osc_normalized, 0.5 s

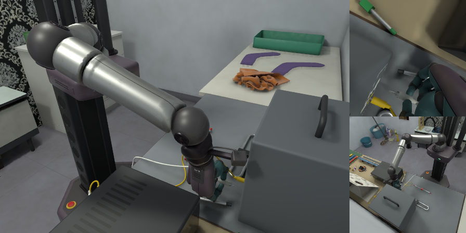R 670 -8 46, 2 82 -58, 9 -58 -81, 0, tips 18 35 106, 19 56 107, 6 45 63, -10 43 56, -22 42 51. Base. Camera 899 -424 522, -59 62 -52, 73 69 -2

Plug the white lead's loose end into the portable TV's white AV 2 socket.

[0.008, 0.005, -0.005, 0.000, 0.000, 0.000, 1.00, -0.002, -0.031, 0.020, -0.004, 0.025, 0.019, 0.000, 0.006, -0.006, 0.000, 0.000, 0.000, 0.000, 0.000, 0.000, 0.000, 0.000, 0.000]
